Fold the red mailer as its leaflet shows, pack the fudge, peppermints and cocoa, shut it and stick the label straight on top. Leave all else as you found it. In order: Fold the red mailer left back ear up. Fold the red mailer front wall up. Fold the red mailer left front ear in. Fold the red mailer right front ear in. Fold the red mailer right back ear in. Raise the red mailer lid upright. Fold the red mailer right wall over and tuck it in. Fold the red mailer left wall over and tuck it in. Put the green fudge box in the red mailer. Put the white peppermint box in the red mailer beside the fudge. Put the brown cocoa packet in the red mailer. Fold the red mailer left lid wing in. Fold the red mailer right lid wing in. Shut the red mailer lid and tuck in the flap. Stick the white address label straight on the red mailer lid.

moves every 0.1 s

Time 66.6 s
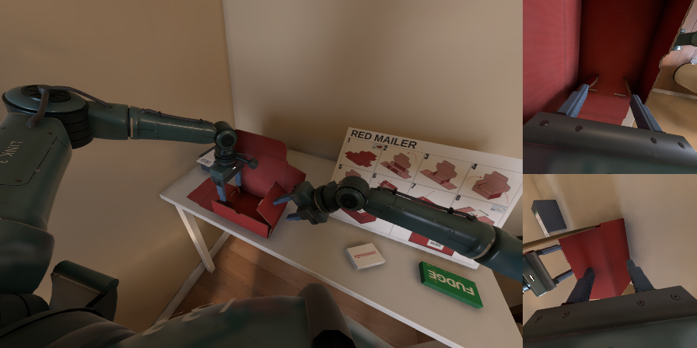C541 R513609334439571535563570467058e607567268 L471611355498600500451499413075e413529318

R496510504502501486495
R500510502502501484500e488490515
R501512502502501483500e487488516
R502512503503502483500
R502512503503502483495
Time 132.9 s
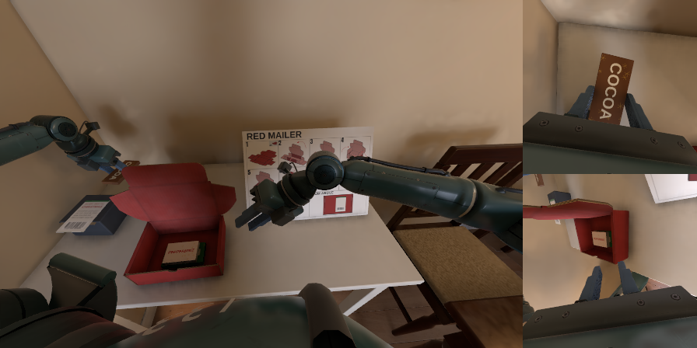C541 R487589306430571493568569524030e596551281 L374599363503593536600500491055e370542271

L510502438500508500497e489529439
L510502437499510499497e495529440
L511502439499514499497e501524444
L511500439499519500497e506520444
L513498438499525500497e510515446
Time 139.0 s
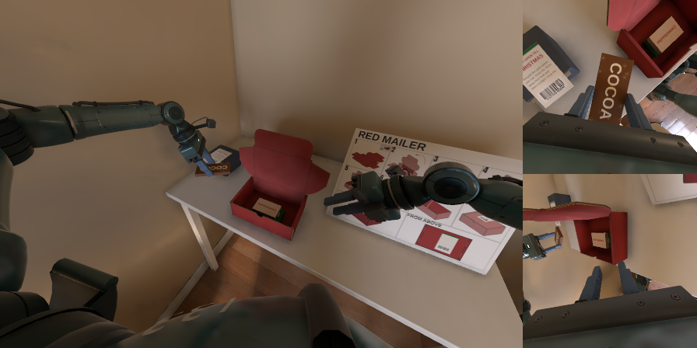C541 R542589319438571534569570482030e626548245 L454598369536593504512500401055e394531306

R501500500 L502500502500501500497 B500500502
L501500501500500500497
R500500500 L500500500500500500497
hold
L500500500500500500497
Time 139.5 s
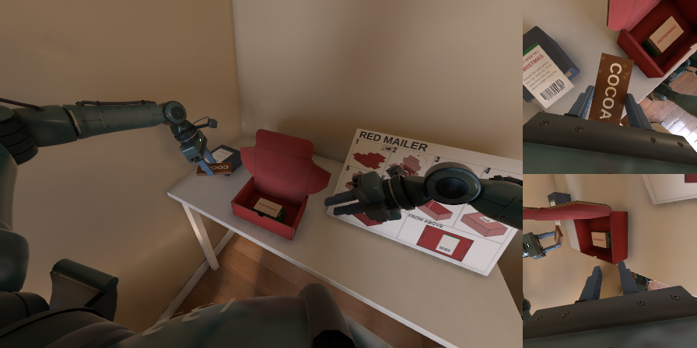C541 R542589319438571533569570482030e626548244 L455598370536593504511500401055e395531306

L500500500500500500497
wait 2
L510501494500503500497
L521502488500507500497
L533503482500511500497
L541503478500514500497e515497511
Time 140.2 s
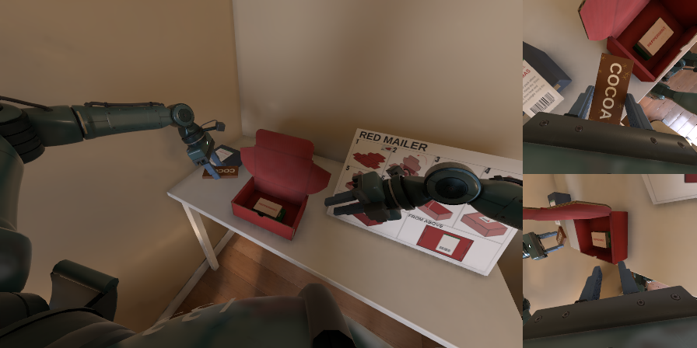C541 R542589319438571534570570482030e626548244 L463599365536593500501500400055e397532308

L545503475500515500497e519496513
L545503474500515500497e520497513
L543504475500515500500e523499514
L544504475500515499500e525500514
L545504475500515499497e528500514
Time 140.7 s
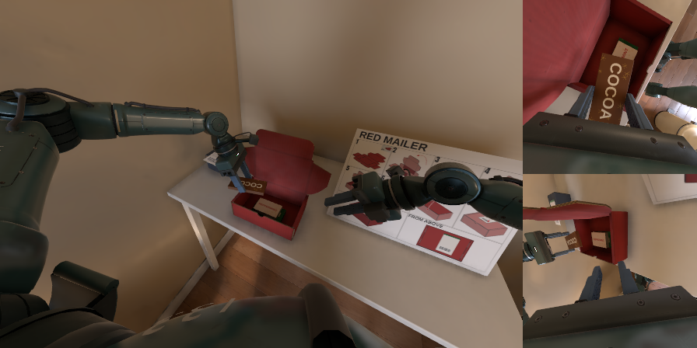C541 R542589319438571534570570482030e626548245 L485601353534594491475500403055e409530316

L543505476500514500500e531501514
L534514481500511500500e528506512
L522523488500508499500
L510526494
L502524498500501500500
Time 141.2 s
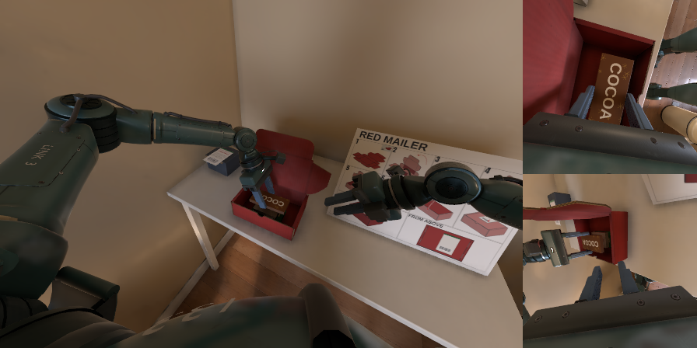C541 R542588319438571533570570482030e626548244 L503610343532593484455500411055e421534321

L500520500
L500516500500500500513
L500509500
hold
hold
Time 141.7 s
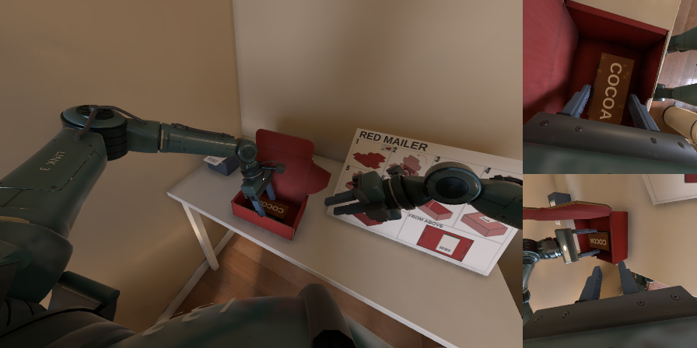C541 R542588319438571534569570482030e626548245 L504617343532593484455500411068e422538322

hold
hold
R499495506492505509500 L499489500
R498490512483509517500 L498476501500500500468e496485498
R498488515480510520500 L493466504500500501500e492480496
R498487515481511521500 L485462508e487482494
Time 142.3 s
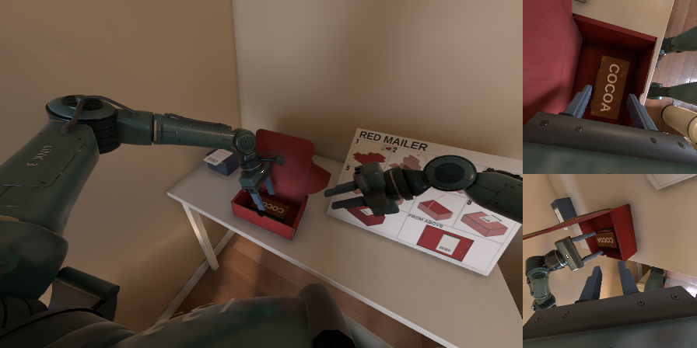C541 R541585324427563527551576460030e625550247 L502608343532594484455500411059e420533321

R498486515481511521500 L475465513501500502500e481484491
R498486516481511521500 L466471518502500503500e480487490
R498487516481511520500 L462474520501500503500e479490489
R499487516481511520500 L462474521501500503500e482492490
R499487516481511520500 L466473524e489492493
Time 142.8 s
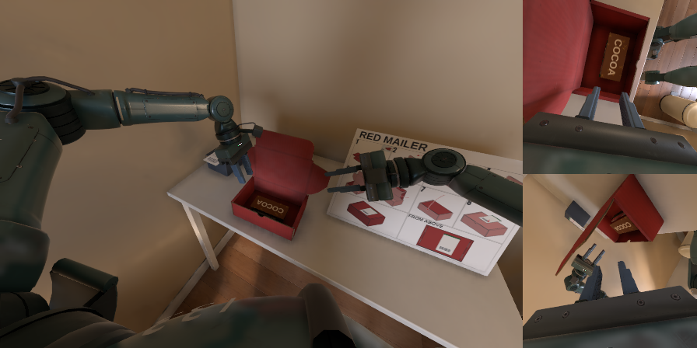C541 R540577332412540525510567426030e622556251 L484591353528595486455500411036e410527315

R500487517481511521500 L471474529500500500500
R500486518481511521500e493518503 L479476536498500496500
R500487518481511520500e491525502 L488478540496500493500
R501487517482510520500e490527501 L494481541496500492500
R501487517482510520500e489527500 L498484539497500492500
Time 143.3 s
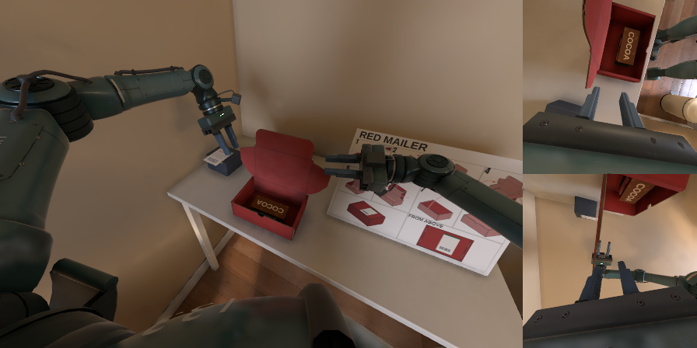C541 R541570342407514534472532410030e618566253 L474577372536592482455500411036e415526318

R501487517481511520500e488526500 L503492528498500495500
R501488517482510519500e487524500 L507500516499499498500
R501493510489506512500e492514500 L506503506
R500498503e497505499
R500499500500501500500 L500501501
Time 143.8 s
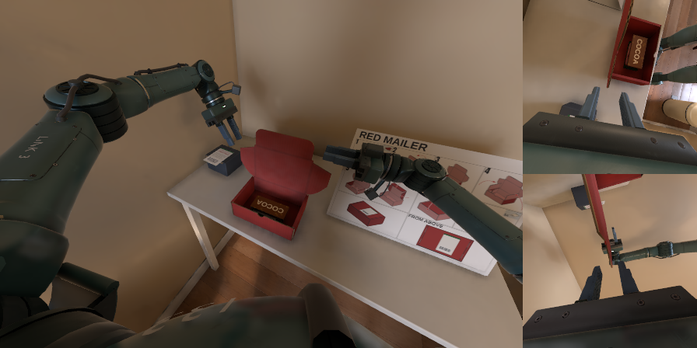C541 R541565348410500544456500410030e613576253 L476576380541589480455500411036e425529322

hold
R500501500500500500500
R498500501 L501501499
R489500505500501500500 L506510498500501500500
R478500509499502500500 L511521496499502500500
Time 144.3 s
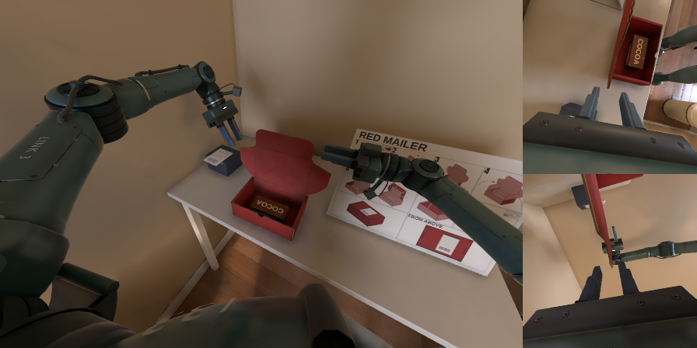C541 R540565349411500545455500411030e612576254 L476577380541589480455501410036e425530322

R475500510 L513525495499502500500
R480499510500501500493 L510521495500501500493
R489500506 L506512496
R496500502500500500493
R500500500500500500493 L500500500500500500493
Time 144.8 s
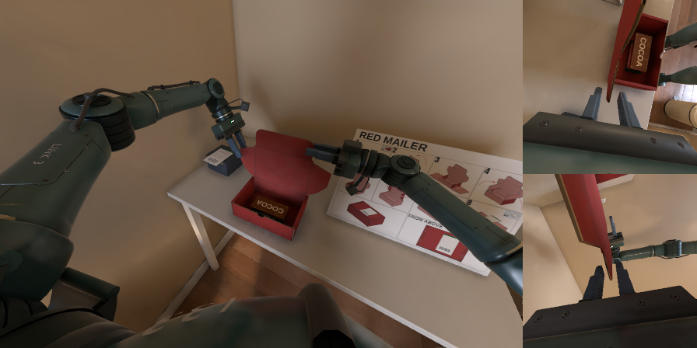C541 R530565353412500547453500412023e608576259 L482587378540589479453500412029e426534322

hold
R500500500500500500494 L500500500500500500493
hold
R500500500500500500497 L500500500500500500494
hold
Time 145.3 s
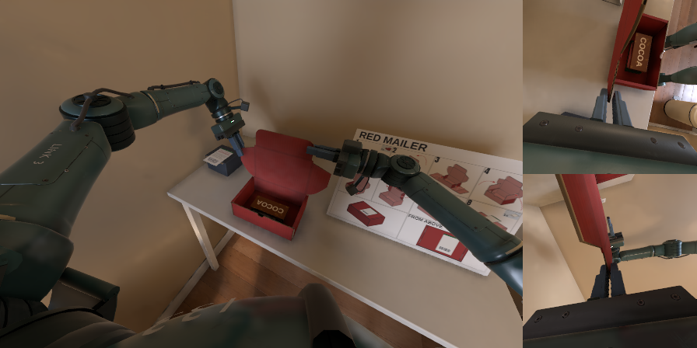C541 R530565353412500547453500412003e608576259 L482587378540589479453500412008e426534322

R500500500500500500497 L500500500500500500497
hold
L500500500500500500497
hold
hold
R500500500501500500504 L500500500500500500504
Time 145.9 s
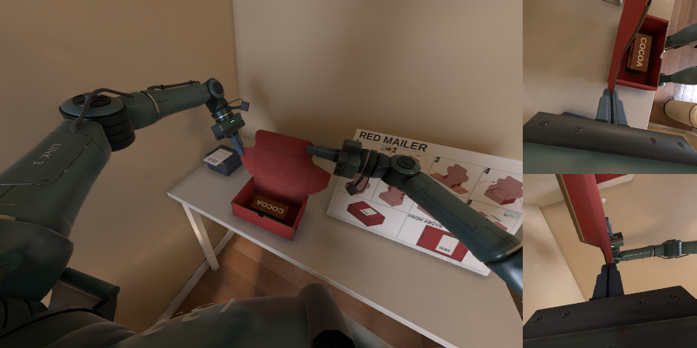C541 R530565353411500546454499411002e608576259 L482587378540589479454500411002e426534322

R499501497511500495500
R497501493522500489500
R496502491527500486500
R496504492528500486500
R496505492528500486500
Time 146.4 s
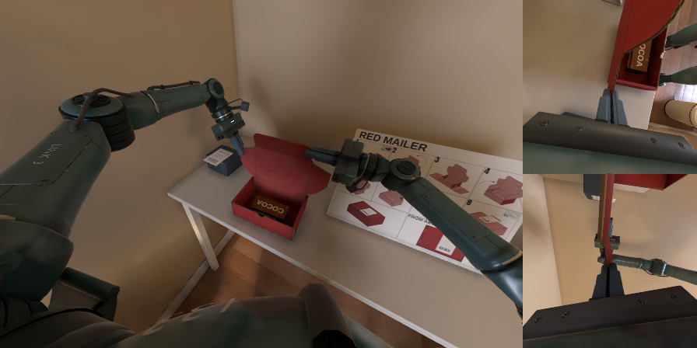C541 R529566350411500546457540419002e607581256 L482587378540589479454500411002e426534323

R496506493528500485500e498509494
R496507494527500485500e498509494
R497508494527500485500e496511494
R497509495528500485500e494512494
R498509496528500485500e494511494
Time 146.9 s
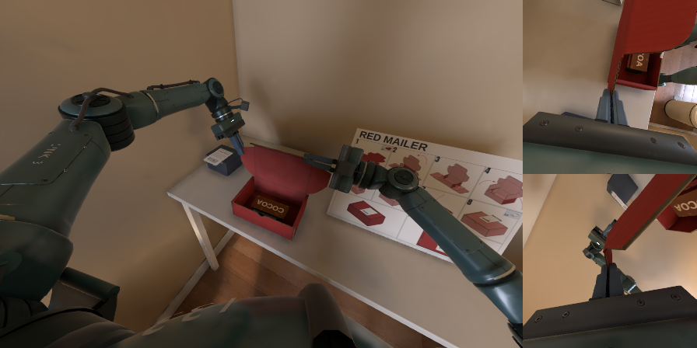C541 R527569346411500546475584452002e605586253 L482587378540589479454500411002e426534322

R498510497528500485500e493511494
R498510498527501485500
R499510499527501485500
R499510500528500485500
R500510501528500485500
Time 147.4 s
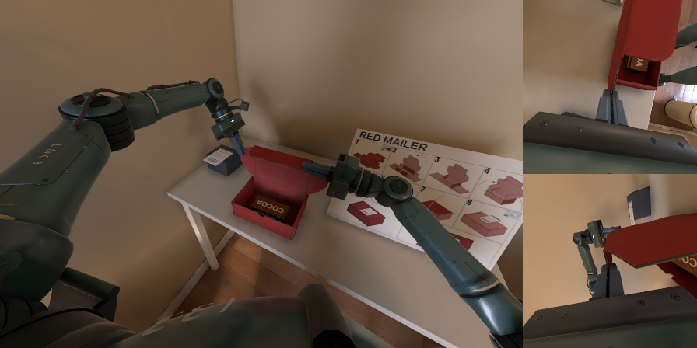C541 R526575345411500546501600502002e600593250 L481587378540589479454500411002e426534322

R500510501527501486500
R501509502527501485500
R502509504528500485500
R502508505528500485500e493505501
R502508505527501485500e494504501
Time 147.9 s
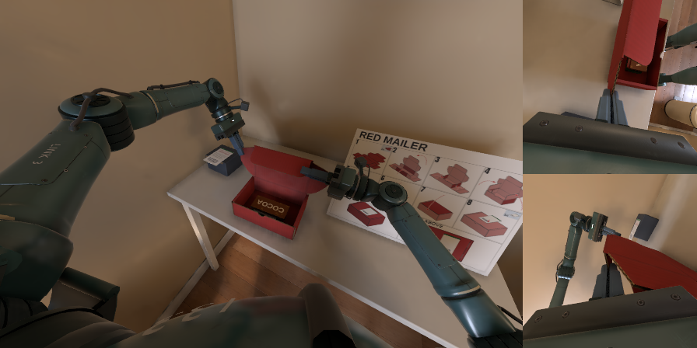C541 R527580346411500546524585547002e594598250 L482587378540589479454500411002e426534322

R503507506527501485500e493504502
R503506506526500486500e492503503 L500500499500500500500
R502503505517500491500
R501501502506501497500
hold
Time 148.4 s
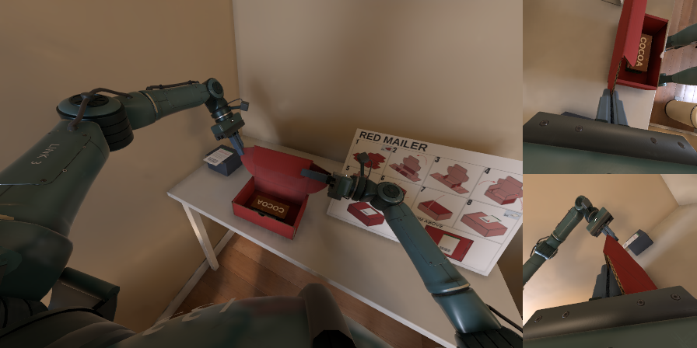C541 R528583348411500546539554575002e591599251 L482587378540589479454501411002e425534322

hold
R499498498501501499512
R499496495
R507498491500500500500
R519501488500500500521
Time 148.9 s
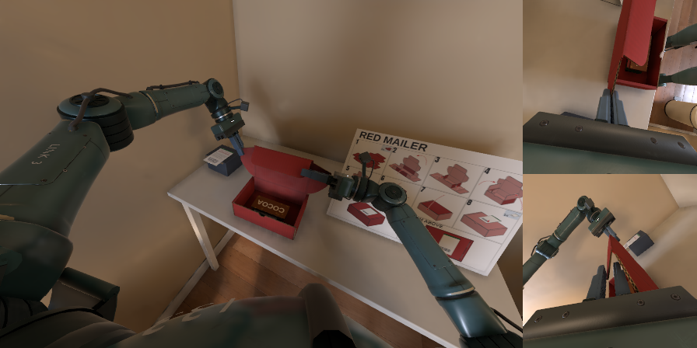C541 R529581346411500547539553575015e593599249 L482587378540589479454500411002e426534322

R531502486503500498500
R536502485505500495500
R534501487505498488500
R528499491504495481500
R517497497501494475500
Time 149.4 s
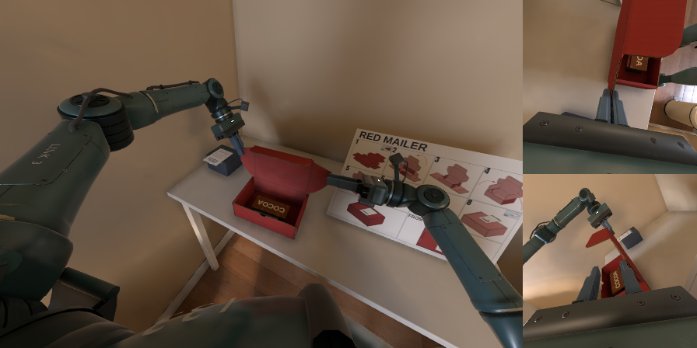C541 R546582339411512544545539580035e603595243 L481587378540589479454500411002e426534322

R506496501498493471500
R502494503496493470500
R503494503495494470500
R504494503496494470500
R504494504496494471500
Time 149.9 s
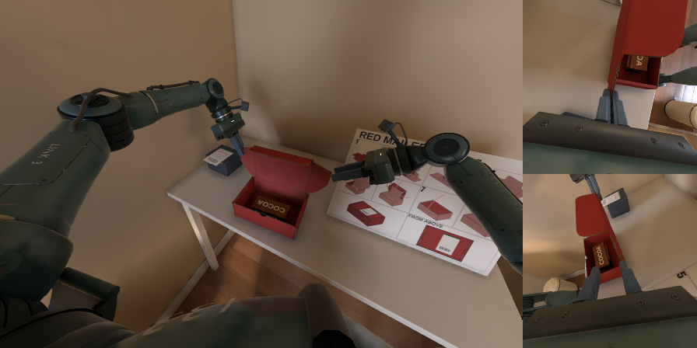C541 R549579341428561531551517584036e610575257 L482587378540589479454500411002e426534322

R504494504496494470500
R503496504496494471500
R498506505497495479500e489477522
R493517506498497488500
R490523506499499494500
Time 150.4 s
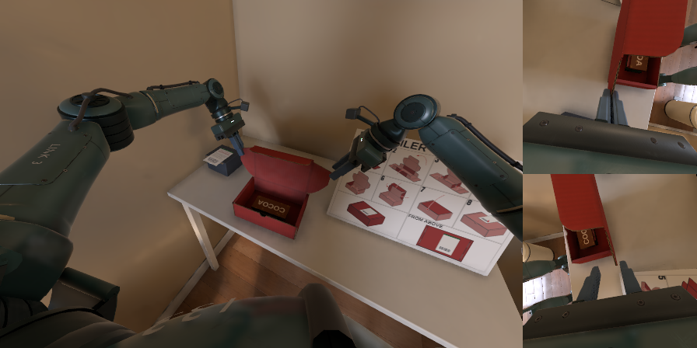C541 R549580343457588522547501588036e605561271 L482587378540589479454500411002e426534322

R490523506500500498493
R493515503
hold
R499500500500500501493
hold
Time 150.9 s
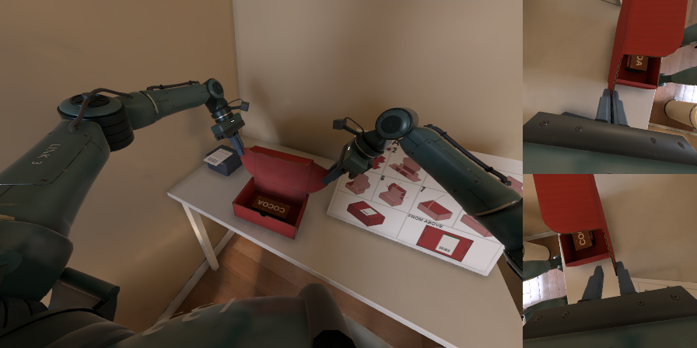C541 R546587345460589521547500588022e603564272 L482587378540589479454500411002e426534322

R500500500500500500493
hold
R500500500500500500494
hold
R500500500500500500497
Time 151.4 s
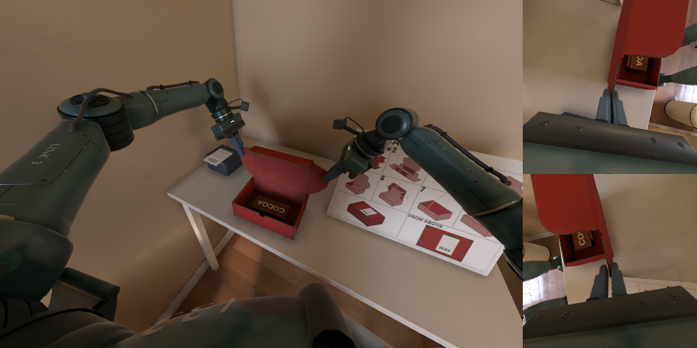C541 R546587345460589521547500588007e603564272 L482587378540589479454500411002e426534322

hold
R499500499500500500497
hold
hold
R500500500500500500504
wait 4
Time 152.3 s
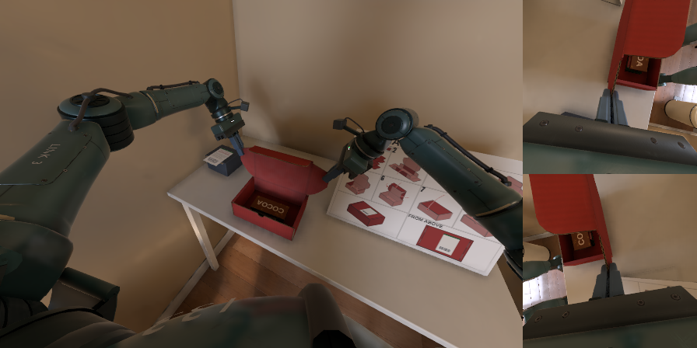C541 R546587345460589521547500588002e603564272 L482587378540589479454500411002e426534322

R497500496500513500500 L498500495500487500500
R494500492500526500500 L496500489500473500500e459487485
R491500491500531500500 L497500485500468500500
R490500492499532500500 L499499486499468500500
R489500494499532500500 L501499487499469499500
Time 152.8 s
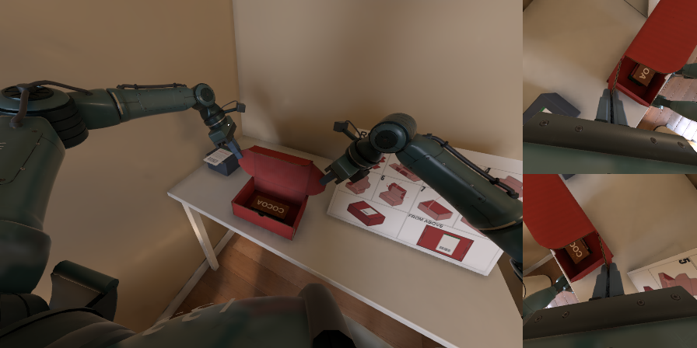C541 R543587342471589535576499565002e605566269 L480587373545589496491501400002e409528315

R488500494499531500500 L502499487500469499500
R488500495499530500500 L504499487499469499500e487483488
R488500497499531500500 L506499487499469499500e494481491
R487500499499531500500 L507499488499470500500e499484495
R486501500500531500500 L508500488499470499500e501491498
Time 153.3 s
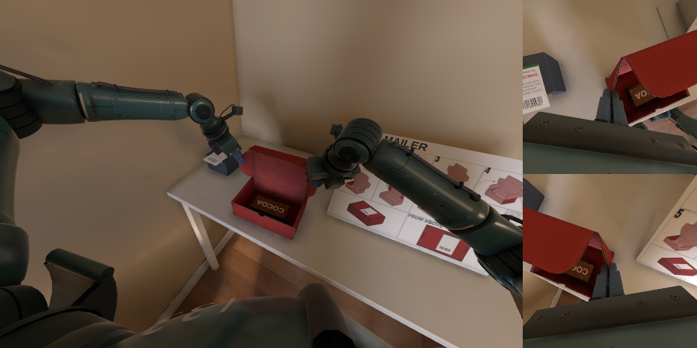C541 R536587339499589545600500504002e595567276 L482587366538589525554501416002e402520309

R486502499503531500500e474494518 L508501488502469498500e503494500
R485503498506529498500e479484518 L508503486504470496500e501500501
R485507495512526496500e482479516 L505506485509474493500e496509500
R485510492518522494500e484479514 L502510483514479489500
R488513489520513493500e485486510 L499513483517487487500
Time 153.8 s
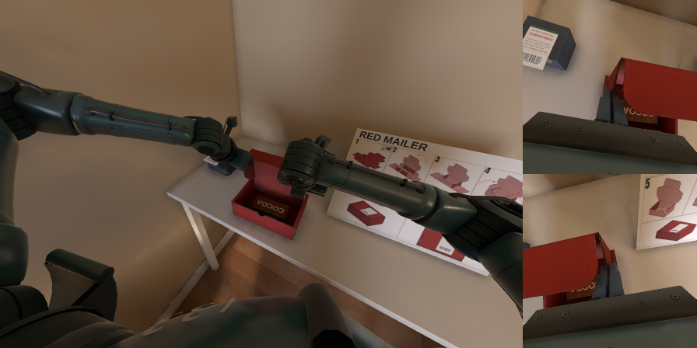C541 R528589337529578555588500453002e584559286 L484589359527579555589501455002e401522309

R491515488521506491500e485499506 L497515485518494487500e480542493
R493517489521502490500e484508504 L496517487519498488500e478553490
R494518490520501489500e483511503 L495517489520499489500
R494520491520500489500e476499507 L496518490520500489500
R494521492520500489500e462471516 L497519492520501489500
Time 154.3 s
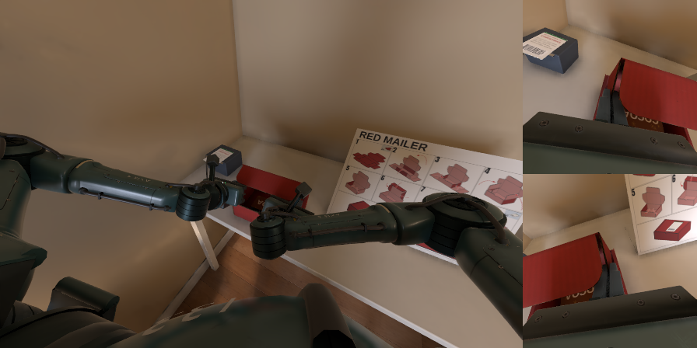C541 R524598331544543579586505449002e574560289 L482598352537544582592496460002e392546305

R496521493519500489500e444455518 L497519494520501489500
R499514497512500493500e455467510 L498513495513501493500
Re481489502 L500504498505501498500
R502502501500501499500 L502500500
hold
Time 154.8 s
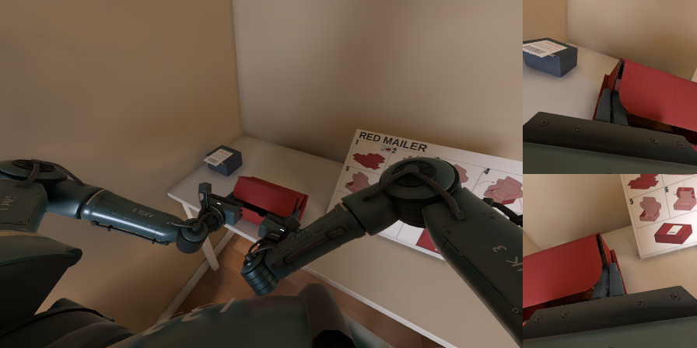C541 R523604329547522585587506451002e557548293 L481604350541523588591495459002e393555304

R500501501
hold
R500500500500500500500
hold
hold
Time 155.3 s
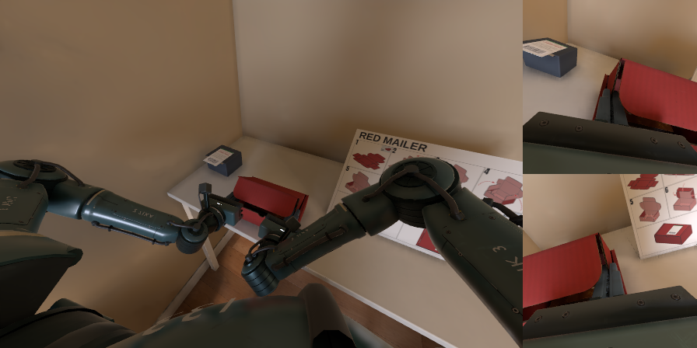C541 R523604329547522586587506451002e557548293 L481604350541523588591494459002e393555304

hold
R500500500500500500500
hold
hold
hold
R500500500500500500518
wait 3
